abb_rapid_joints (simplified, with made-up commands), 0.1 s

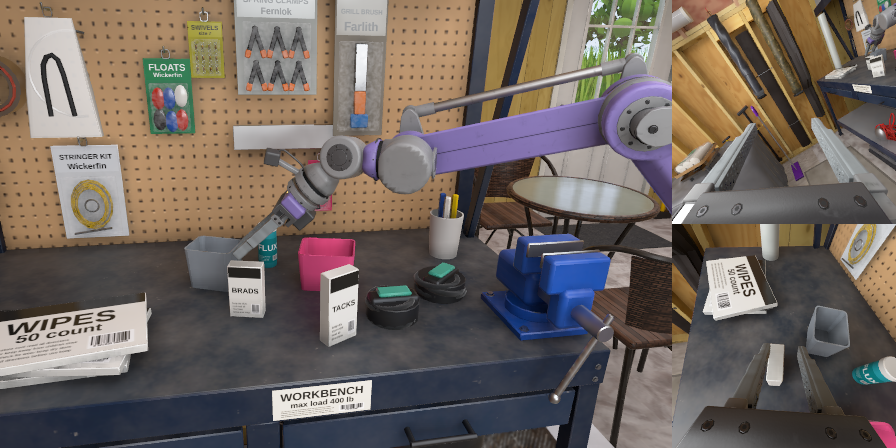R joints 73 41 105 17 43 162, 256 -930 130, 35 -63 -69, -87 -49 1, 40. L joints 23 -28 111 89 77 62, 342 78 287, 58 -81 -7, -76 -51 -40, 80. Torso joints 319. Camera 847 -347 483, -78 -52 -35, -56 83 2
T_ROB_R: MoveAbsJ [72.7,41.3,105.0,17.2,43.5,162.2], v10, fine, tool0;
T_ROB_R: g_MoveTo 39.6;
T_ROB_L: MoveAbsJ [23.2,-27.5,111.4,89.2,77.3,61.9], v10, fine, tool0;
T_ROB_L: g_MoveTo 80.0;
Set_torso [319.3];

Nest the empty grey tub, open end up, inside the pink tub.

T_ROB_R: MoveAbsJ [73.7,45.4,101.0,15.1,40.0,163.9], v300, fine, tool0;
T_ROB_R: g_MoveTo 36.8;
T_ROB_L: MoveAbsJ [23.2,-27.6,111.3,89.2,77.2,61.9], v10, fine, tool0;
